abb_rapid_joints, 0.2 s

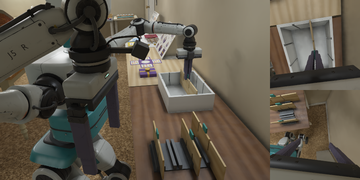R joints -5 113 42 109 126 -112 37, 307 -372 306, 0 0 -100, 0 -100 0, 128. L joints 122 63 -123 85 104 -88 125, 480 436 116, 0 0 -100, 96 29 0, 5. Torso joints 284. Base. Camera 460 -678 592, -23 86 -45, 97 23 -5
T_ROB_R: MoveAbsJ [-5.5,113.1,41.8,109.3,126.2,-112.3,36.5], vmax, fine, tool0;
T_ROB_R: g_MoveTo 128.0;
T_ROB_L: MoveAbsJ [122.2,62.8,-123.0,85.0,104.4,-87.6,124.7], vmax, fine, tool0;
T_ROB_L: g_MoveTo 5.4;
Set_torso [283.9];
Set_base [0.0,0.0,0.0];

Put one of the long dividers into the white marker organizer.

T_ROB_R: MoveAbsJ [-5.4,113.0,41.8,109.3,126.2,-112.4,36.5], vmax, fine, tool0;
T_ROB_L: MoveAbsJ [120.5,63.2,-123.1,85.6,103.7,-85.7,124.9], vmax, fine, tool0;
T_ROB_L: g_MoveTo 0.0;
